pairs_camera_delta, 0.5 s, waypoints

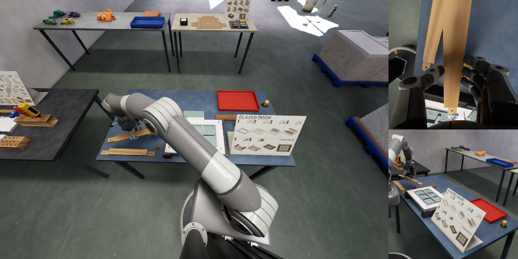R -393 24 874, 1 54 84, -27 -81 53, 38, tips 0 -32 175, 30 30 178, 0 30 178, -30 30 178. Base. Head 11 57. Camera 1681, 0 -54 -84

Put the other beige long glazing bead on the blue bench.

position x=-45 y=+32 z=+67 rotation rx=+0.1 ry=+8.9 rz=+14.5 grip=-15 thumb thumb_x=+0 thumb_y=+33 thumb_z=-13 index index_x=+0 index_y=-20 index_z=-6 middle middle_x=+0 middle_y=-19 middle_z=-6 ring ring_x=+0 ring_y=-18 ring_z=-5 | base forward=+0 left=+0 turn_left=+0.0 | head pan=-0.1 tilt=+0.0
